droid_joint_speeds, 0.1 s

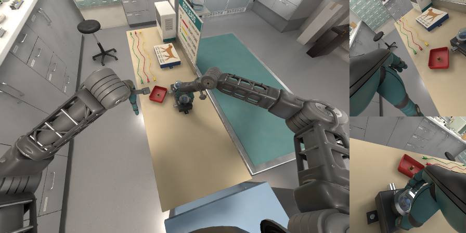R joints 73 52 -81 95 83 -49 -7, 594 -189 64, 1 0 -100, 68 74 0, 61, tips 15 8 124, 24 85 126, 6 85 126, -10 40 66. L joints 75 30 -65 109 47 -97 66, 548 62 213, 0 0 -100, -100 0 0, 96, tips 15 12 123, 21 -106 124, 4 -106 125, -13 -107 122. Torso joints 338. Camera 221 -18 623, 44 -13 -89, -29 -96 0

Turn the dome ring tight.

[-0.10, -0.30, 0.26, -0.61, 0.95, -0.66, -2.06, 0.36, 0.000, 0.000, 0.000, 0.000, 0.000, 0.000, 0.000, 0.000, 0.000, 0.000, 0.000, 0.000, 0.00, 0.00, 0.00, 0.00, 0.00, 0.00, 0.00, 0.00, 0.000, 0.000, 0.000, 0.000, 0.000, 0.000, 0.000, 0.000, 0.000, 0.000, 0.000, 0.000, 0.000]
